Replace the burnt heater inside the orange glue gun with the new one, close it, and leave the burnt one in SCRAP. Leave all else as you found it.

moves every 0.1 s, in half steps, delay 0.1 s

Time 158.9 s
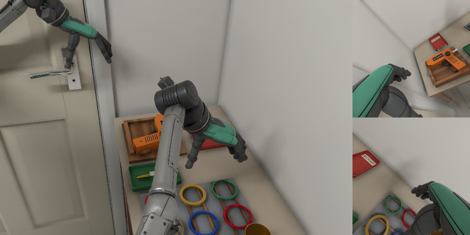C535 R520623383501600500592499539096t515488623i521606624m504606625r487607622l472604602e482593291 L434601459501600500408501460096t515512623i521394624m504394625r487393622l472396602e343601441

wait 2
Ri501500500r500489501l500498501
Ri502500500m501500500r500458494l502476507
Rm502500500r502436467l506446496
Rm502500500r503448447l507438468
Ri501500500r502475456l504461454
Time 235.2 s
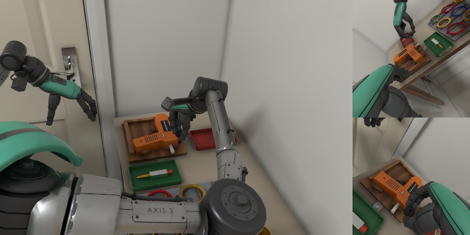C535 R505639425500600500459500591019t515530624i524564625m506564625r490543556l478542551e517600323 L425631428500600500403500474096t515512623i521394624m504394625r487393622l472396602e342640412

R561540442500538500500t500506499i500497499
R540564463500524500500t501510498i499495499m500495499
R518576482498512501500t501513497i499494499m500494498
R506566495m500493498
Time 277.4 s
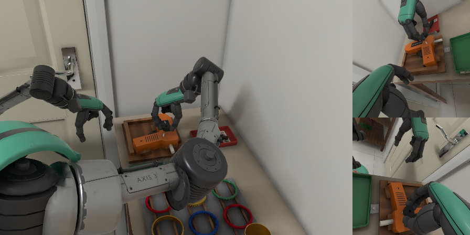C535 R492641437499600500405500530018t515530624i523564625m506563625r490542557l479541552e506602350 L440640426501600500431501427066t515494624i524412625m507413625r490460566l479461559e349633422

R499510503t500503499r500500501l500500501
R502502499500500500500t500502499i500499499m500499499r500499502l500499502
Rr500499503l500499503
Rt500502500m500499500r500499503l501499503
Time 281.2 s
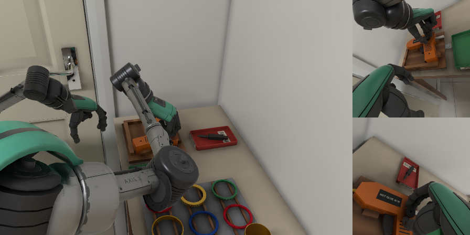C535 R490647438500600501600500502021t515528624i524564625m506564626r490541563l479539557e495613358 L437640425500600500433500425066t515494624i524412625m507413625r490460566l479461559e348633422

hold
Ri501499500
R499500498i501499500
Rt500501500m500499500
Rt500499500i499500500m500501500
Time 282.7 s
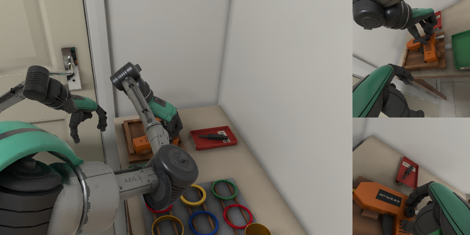C535 R490647438500600500600500503033t515522625i524570626m506571626r490540566l478539560e494613358 L437640425500600500433500425066t515494624i524412625m507413625r490460566l479461559e348633422

R502500499501428502500
R502500499501402502500
R501500497501388502500e562484415
R500500496499384503500
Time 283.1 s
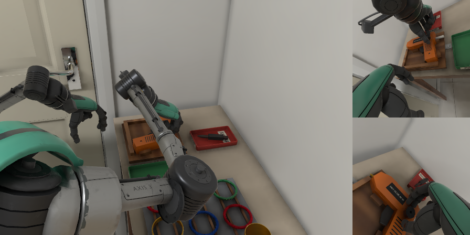C535 R491647438501600500579500562033t515522625i524570626m506571626r490540566l478539560e506611345 L437640425500600500433500425066t515494624i524412625m507413625r490460566l479461559e348633422

R501500497500384504500
R499500498502384504500
R500500500503386505500
R502500499502390504500m500500499e517472481
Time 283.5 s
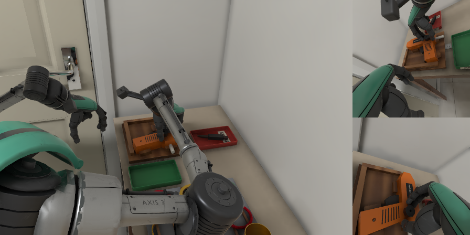C535 R490647438501600499510501599033t515522625i524570626m506570626r490540566l478539560e513607333 L437640425500600500433500425066t515494624i524412625m507413625r490460566l479461559e348633422

R503500501502394504500
R501498502502394504500
R501498502500392504500i500501500
R501496502502388504500
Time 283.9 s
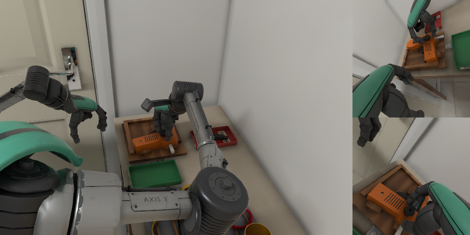C535 R491647438501600500449501586033t515522625i524570626m506571625r490540566l478539560e513604334 L437640425500600500433500425066t515494624i524412625m507413625r490460566l479461559e348633422

R501496502502394504500
R499496503502414504500
R499498503501442502500
R500498500500472500500i500499500
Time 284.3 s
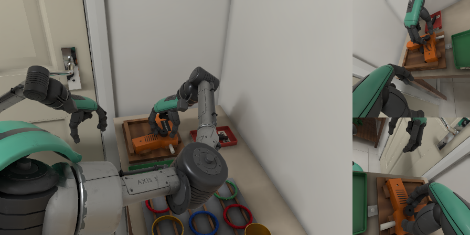C535 R491647438500600500407500536033t515522625i524571626m506571625r490540566l478539560e507603349 L437640425500600500433500425066t515494624i524412625m507413625r490460566l479461559e348633422

hold
hold
Rt500506500i500495500m500496501
Ri500494500
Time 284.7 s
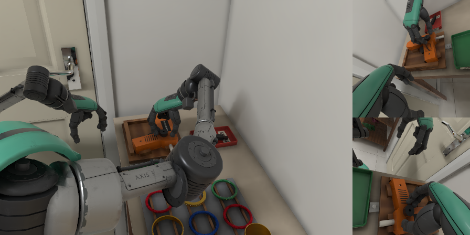C535 R491647438500600500404500529033t515523625i524570626m506571625r490540566l478539560e504603353 L438640425500600500433500425066t515494624i524412625m507413625r490460566l479461559e348633422

Rt500506500i500494500m500495500
Rt501505499i500497499m500498499
Rt501513496i499494498m500494497r500500498l501500498
Rr500500497
R500500500500510500500t501508498m500497499l501500497
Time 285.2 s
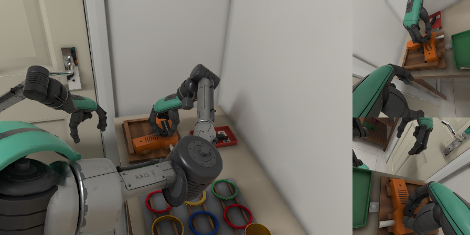C535 R491647438500600500404500530020t515530624i524565625m506565624r490540565l479539559e504603353 L437640425500600500433500425066t515494624i524412625m507413625r490460566l479461559e348633422

R500500500500530500500t501510497i499493498m500496499r500500497e520502468
R499500498501560497500t501513496i499491497m500494498r500500497l501500497
R499502498499588498500t501514496i498491498
R499502498499606498500t502513496i498492498r500500497l500500498
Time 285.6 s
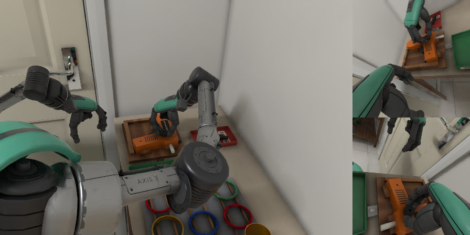C535 R491647438501600500417501555018t514531624i524564625m506564624r490540561l479539556e510604343 L437640425500600500433500425066t515494624i524412625m507413625r490460566l479461559e348633422

R499502498499610498500t503515495i498492498l500500498
R497504499499608498500t503516495i498491497m499494498r500501497l500500498
R497504499499606498500l500501498
R498504501499608498500t503515496i499492498 L500500500
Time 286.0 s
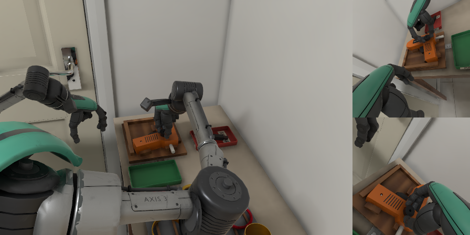C535 R491647438501600499467501595017t514531624i524564625m506564624r491540559l479539553e514604333 L437640425500600500433500425066t515494624i524412625m507413625r490460566l479461559e348633422

R500504500499612498500m500495499r499501499l500501499
R498502501499614498500
R499502503498616496500t503514496m500496499r499501499l500501499
R499502503498618496500t503511497i499495499m500497499r500501499
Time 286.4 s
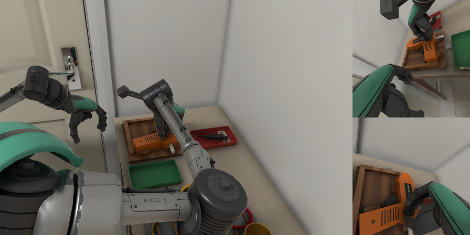C535 R490647438499600500541500591017t514531624i524564625m506563624r490541557l479541552e512606335 L437640424500600500433500425066t515494624i524412625m507413625r490460566l479461559e348633422

R501502502498620496500t503508498i499496499m500498499l500501499
R501502502496616497500t503506498i499498499m500499499r500502499
R499502503496596497500t503505499m501500500r500501500
R498500501496570497500t503505499i499499500m500501500r500500501l501499501
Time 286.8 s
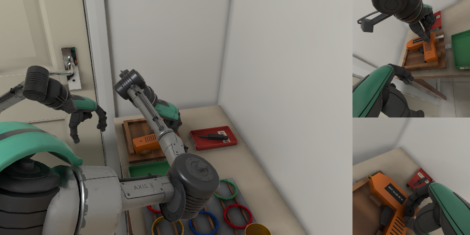C535 R490647438499600501594500534018t513530624i524563625m506563624r490542556l478542551e502611351 L437640424500600500433500425066t515494624i524412625m507413625r490460566l479461559e348633422

R500500500497540499500t504509498i499497500m500498500
R500500500t504514496i499494498m500495498
Rt504515496l500501500
Rt504514496i499494498m500495498r500501499
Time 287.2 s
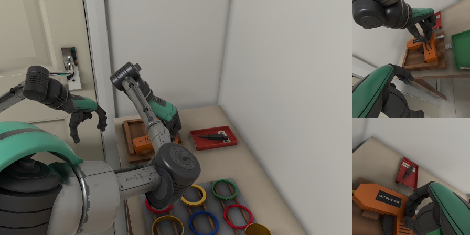C535 R490647438500600501600500501018t514530624i523563625m506564624r490542557l479541552e495612358 L437640425500600500433500425066t515494624i524412625m507413625r490460566l479461559e348633422

Rl500501499
R500500500498488501500t502507499i500497500m500498500
R500500500498466501500t499500500i500499500m501500500r500499501l500499500e523492478
R502502499498436501500t500499500i500501500m500501500r500499501
